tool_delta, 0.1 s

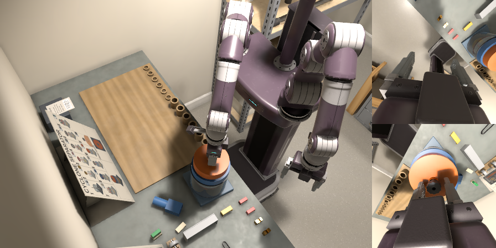R 111 1065 592, 0 100 0, -12 0 -99, 50. L 384 992 464, 0 100 -1, -90 0 44, 94. Base. Camera 1313, 1 82 57, 100 -1 0

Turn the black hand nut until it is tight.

R500499500500500447500 L500500500500500500500 B500500500
